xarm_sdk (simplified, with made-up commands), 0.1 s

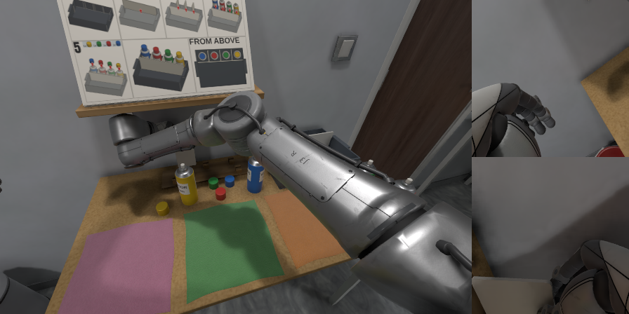R 766 10 132, 1 -74 -67, 100 1 1, 0, tips 17 43 133, 26 57 136, 6 58 136, -11 52 131. L 488 398 248, -3 14 -99, -99 -15 1, 69, tips 12 -8 134, 25 -93 135, 6 -93 135, -11 -94 131. Base. Head -15 38. Camera 139 -19 545, 76 -21 -62, -26 -97 0
right.set_servo_cartesian([765.6, 10.4, 132.4, 179.5, 48.0, 90.3])
right.set_gripper_position(0)
right.move_thumb(17.3, 42.8, 133.4)
right.move_index(25.7, 57.1, 135.7)
right.move_middle(6.3, 58.4, 135.6)
right.move_ring(-11.2, 51.5, 131.1)
left.set_servo_cartesian([488.5, 397.9, 248.4, 179.6, 7.9, -81.5])
left.set_gripper_position(565)
left.move_thumb(11.6, -8.2, 134.0)
left.move_index(24.6, -93.1, 135.0)
left.move_middle(6.3, -93.5, 135.3)
left.move_ring(-11.2, -93.7, 131.1)
base.move(0.0, 0.0, 0.0)
head.move(-15.0, 38.0)

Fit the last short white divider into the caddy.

right.set_servo_cartesian([766.3, -21.6, 132.3, 179.8, 48.0, 90.4])
right.move_thumb(22.3, 75.8, 116.4)
right.move_index(19.8, 34.9, 124.7)
right.move_middle(5.8, 46.1, 129.3)
right.move_ring(-11.2, 51.4, 131.1)
left.set_servo_cartesian([488.4, 397.8, 248.5, 179.6, 8.0, -81.5])
left.set_gripper_position(567)
left.move_thumb(11.9, -7.7, 134.0)
left.move_index(24.6, -93.0, 135.0)
left.move_middle(6.3, -93.0, 135.4)
left.move_ring(-11.1, -93.6, 131.1)
base.move(-0.1, 0.1, 0.0)
